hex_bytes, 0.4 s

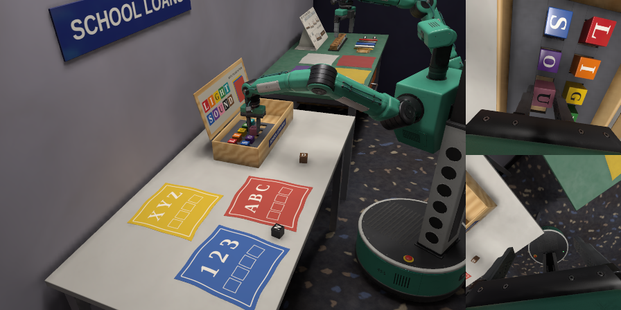R 539 529 2037, 0 100 0, 77 0 63, 110. L 42 853 1640, 0 100 0, -91 0 41, 34. Base. Camera 961, -4 52 86, 100 7 0

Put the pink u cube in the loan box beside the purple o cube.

80080080080080080000080F7F38D4800800800C2A800800800
